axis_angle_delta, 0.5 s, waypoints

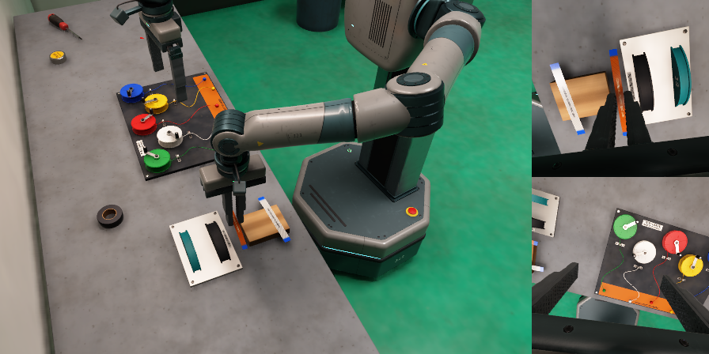R 734 -7 263, 0 0 -100, 0 -100 0, 128. L 735 303 78, 2 -1 -100, 98 -18 2, 13. Camera 1016 909 939, -35 -58 -74, -86 51 0

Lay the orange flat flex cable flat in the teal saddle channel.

right position: 0.0 0.0 0.0; rotation: 0.97 -0.25 0.06 0.1
left position: 9.4 -1.6 -0.2; rotation: 0.01 -0.62 0.79 3.2; gripper: 1.3
